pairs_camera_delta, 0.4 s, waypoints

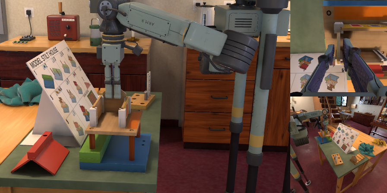R -93 -17 1157, -1 95 31, -9 30 -95, 18. Base. Camera 510, 1 -95 -30

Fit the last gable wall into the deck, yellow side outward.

position x=-1 y=-45 z=-6 rotation rx=+0.0 ry=-1.5 rz=-0.4 grip=+6 | base forward=+0 left=+0 turn_left=+0.0
